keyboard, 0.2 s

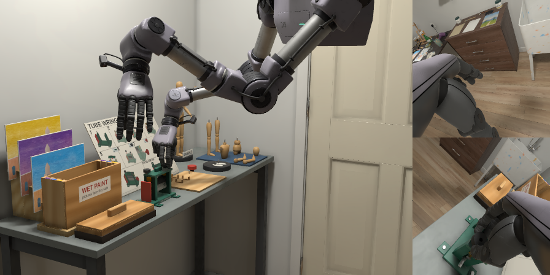R -134 477 1892, 1 100 1, -30 1 -96, 18, tips 14 31 124, 22 64 125, 5 65 125, -12 43 55, -28 40 51. L -189 228 1225, -12 99 -1, -15 0 99, 96, tips 15 12 123, 26 -105 124, 5 -106 125, -16 -106 122, -40 -102 103. Base. Camera 601, 0 20 98, 100 0 0

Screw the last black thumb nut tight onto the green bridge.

R> s1 e22 x15
